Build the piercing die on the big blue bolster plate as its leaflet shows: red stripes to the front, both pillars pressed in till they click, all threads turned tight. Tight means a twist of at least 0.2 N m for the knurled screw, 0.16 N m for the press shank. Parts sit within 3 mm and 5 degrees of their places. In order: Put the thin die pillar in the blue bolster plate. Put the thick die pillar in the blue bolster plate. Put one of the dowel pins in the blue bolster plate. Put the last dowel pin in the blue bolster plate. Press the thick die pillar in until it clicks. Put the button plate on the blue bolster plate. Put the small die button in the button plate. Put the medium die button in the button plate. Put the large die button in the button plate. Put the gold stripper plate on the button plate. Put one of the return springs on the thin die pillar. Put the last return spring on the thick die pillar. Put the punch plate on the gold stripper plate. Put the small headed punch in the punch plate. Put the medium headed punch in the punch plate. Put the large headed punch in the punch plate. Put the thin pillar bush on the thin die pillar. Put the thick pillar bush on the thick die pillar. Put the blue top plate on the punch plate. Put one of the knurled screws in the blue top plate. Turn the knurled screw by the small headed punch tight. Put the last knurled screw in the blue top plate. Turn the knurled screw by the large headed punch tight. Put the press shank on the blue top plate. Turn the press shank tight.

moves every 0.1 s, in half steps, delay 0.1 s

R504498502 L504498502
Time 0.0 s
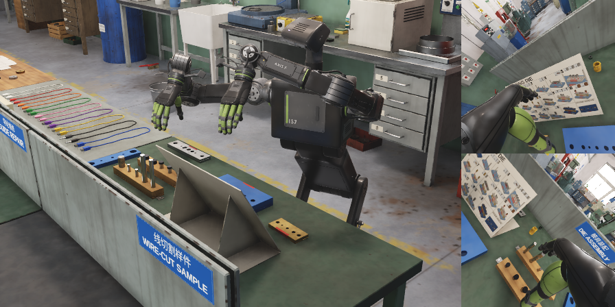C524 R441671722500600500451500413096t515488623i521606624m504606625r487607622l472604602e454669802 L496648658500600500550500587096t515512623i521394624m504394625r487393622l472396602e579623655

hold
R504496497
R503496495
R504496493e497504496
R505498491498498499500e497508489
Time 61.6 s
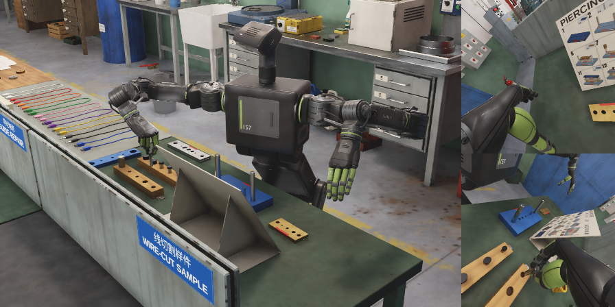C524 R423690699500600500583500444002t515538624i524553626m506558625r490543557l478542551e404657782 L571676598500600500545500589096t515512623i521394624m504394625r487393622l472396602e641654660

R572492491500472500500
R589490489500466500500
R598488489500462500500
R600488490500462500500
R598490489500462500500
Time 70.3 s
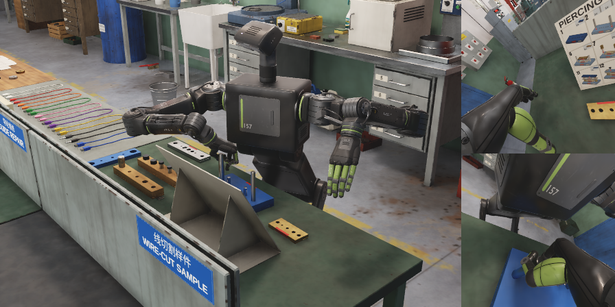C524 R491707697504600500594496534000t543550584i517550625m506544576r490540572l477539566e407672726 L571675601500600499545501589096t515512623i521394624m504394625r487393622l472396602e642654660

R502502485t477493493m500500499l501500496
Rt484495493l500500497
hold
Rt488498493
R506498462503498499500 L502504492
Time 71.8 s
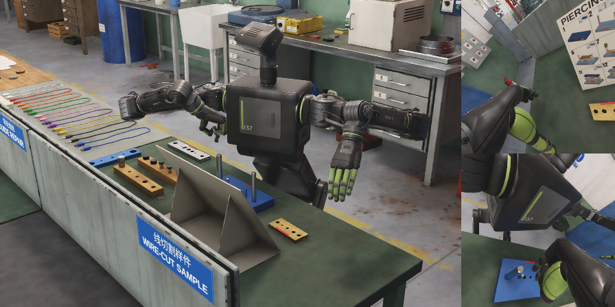C524 R477676693507600501598493520000t519543580i517548624m506543574r490540566l478539560e402658737 L571676599500600500545500589096t515512623i521394624m504394625r487393622l472396602e642655660

R400510477502528497500t501501500
R405520473502528497500
R408530468500526496500
R411534463499526497500
R415536456499526497500
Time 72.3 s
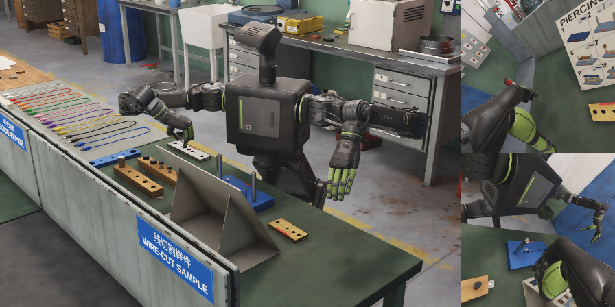C524 R453680687512599500599488496000t521544580i517548624m507543574r490540566l478539560e400661750 L571676598500600500545500589096t515512623i521394624m504394625r487393622l472396602e642654661

R420540450499526497500
R428542440498524496500
R437540432498524496500e503512474
R449540425498526496500e505510464
R457540418498526496500e508514454
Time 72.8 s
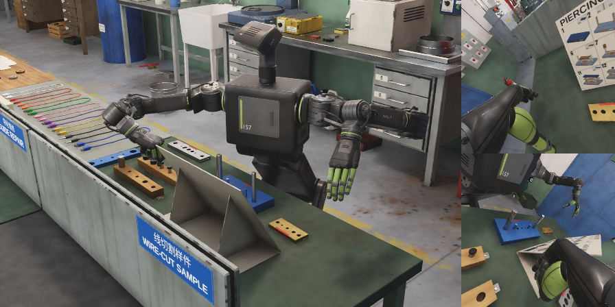C524 R430693670516599496594483470000t521544580i517548624m507543574r490540566l478539560e401666747 L571676598500600500545500589096t515512623i521394624m504394625r487393622l472396602e642654660

R467540412497526498500e511518444
R478540409497526498500e514514443
R488538408497526498500
R495534405497528498500
R503534403496528495500
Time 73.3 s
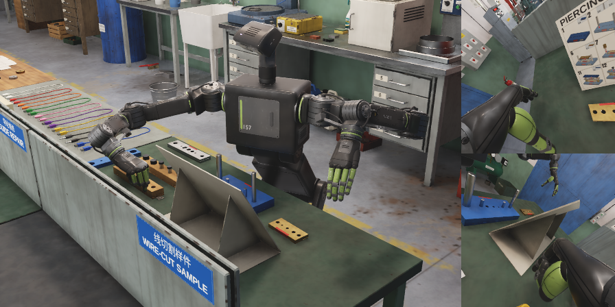C524 R423704645518598491583480448000t521544580i517548624m507543574r490540566l478539560e405670731 L571676598500600500545500589096t515512623i521394624m504394625r487393622l472396602e642654661

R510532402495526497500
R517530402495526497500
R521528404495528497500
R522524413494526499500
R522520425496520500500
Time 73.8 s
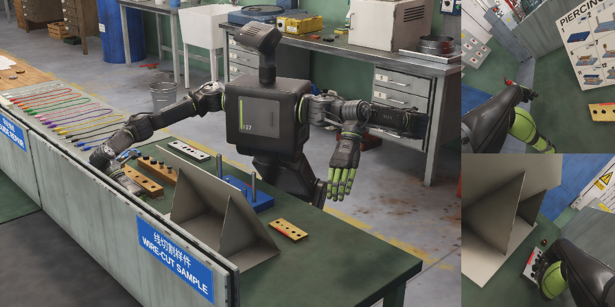C524 R425714619519597484567475430000t521544580i517548624m507543574r490540566l478539560e414674713 L571676598500600500545500589096t515512623i521394624m504394625r487393622l472396602e642654661

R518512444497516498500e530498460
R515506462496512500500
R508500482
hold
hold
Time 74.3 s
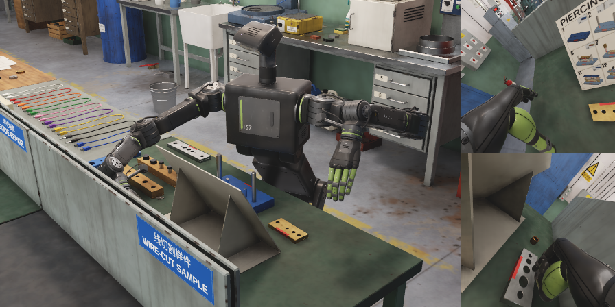C524 R429717608517596480559474424000t521544580i517548624m507543574r490540566l478539560e419674707 L571676598500600500545500589096t515512623i521394624m504394625r487393622l472396602e642654661

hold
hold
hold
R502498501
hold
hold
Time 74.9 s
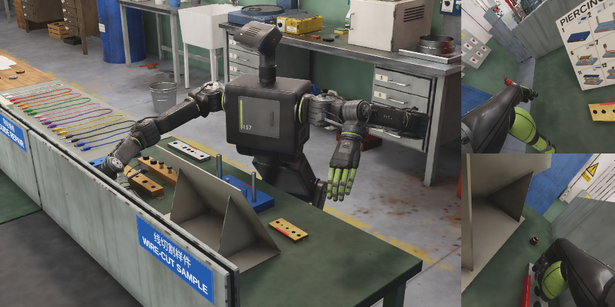C524 R429717607517596480559473424000t521544580i517548624m507543574r490540566l478539560e419674707 L571676598500600500545500589096t515512623i521394624m504394625r487393622l472396602e642654661

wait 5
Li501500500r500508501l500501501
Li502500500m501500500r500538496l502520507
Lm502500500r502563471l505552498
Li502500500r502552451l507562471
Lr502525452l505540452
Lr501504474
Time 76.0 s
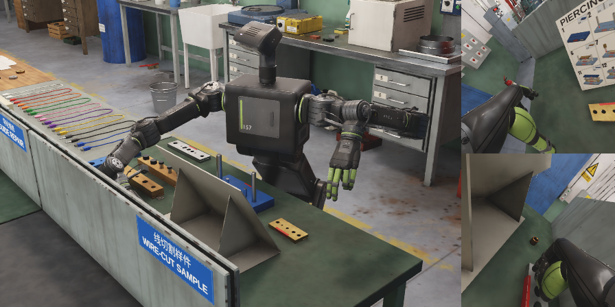C524 R429717607517596480559473424000t521544580i517548624m507543574r490540566l478539560e419674707 L571676598500600500545500589096t515512623i524395624m506394625r489459583l478458588e642654661

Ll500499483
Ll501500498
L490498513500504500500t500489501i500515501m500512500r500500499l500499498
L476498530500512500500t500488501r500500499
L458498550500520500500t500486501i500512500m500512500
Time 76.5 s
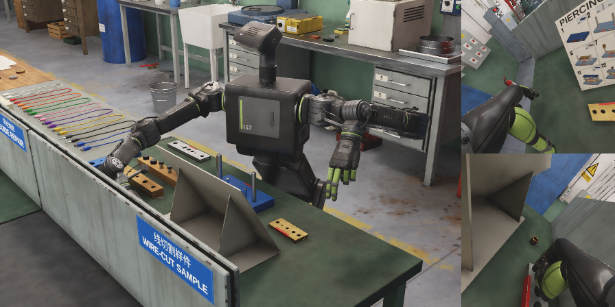C524 R429717607517596480559473424000t521544580i517548624m507543574r490540566l478539560e419674707 L570676599500600500546500589096t515510624i524399625m506397625r490460567l479462561e642654661

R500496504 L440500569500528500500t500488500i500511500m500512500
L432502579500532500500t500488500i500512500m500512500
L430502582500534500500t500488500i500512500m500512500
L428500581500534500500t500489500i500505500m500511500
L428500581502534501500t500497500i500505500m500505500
